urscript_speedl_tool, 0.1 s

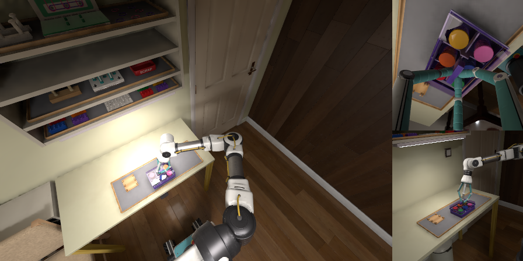R -246 1027 420, -27 93 -25, 57 -5 -82, 7, tips 0 -16 198, 6 4 197, -5 4 197. Camera 1112, 0 80 60, 100 0 0

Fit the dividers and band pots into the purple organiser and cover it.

speedl(in_tool([-0.004, 0.006, 0.008, 0.00, 0.00, 0.00]), a=5)
rq_move(200)
set_thumb([0.000, 0.000, 0.000])
set_index([0.011, -0.001, 0.000])
set_middle([-0.011, -0.011, 0.001])
